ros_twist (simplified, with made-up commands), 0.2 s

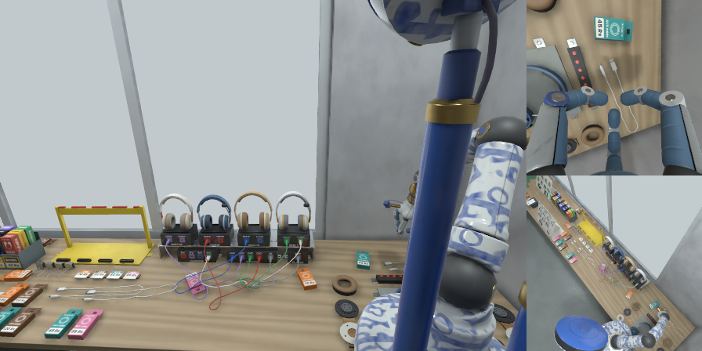R 547 -94 195, 26 9 -96, 73 -67 13, 21, tips 0 -18 133, 16 9 133, -16 9 133. Base. Camera -436 368 784, 94 7 -33, 6 -100 -4

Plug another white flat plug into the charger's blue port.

twist: {linear: {x: 0.056, y: -0.026, z: -0.094}, angular: {x: 0.05, y: -0.16, z: 1.12}}
gripper: {position: 0.021}
thumb: {thumb_x: 0.000, thumb_y: 0.000, thumb_z: 0.000}
index: {index_x: 0.000, index_y: 0.000, index_z: 0.000}
middle: {middle_x: 0.000, middle_y: 0.000, middle_z: 0.000}
cmd_vel: {linear: {x: 0.000, y: 0.000}, angular: {z: 0.00}}
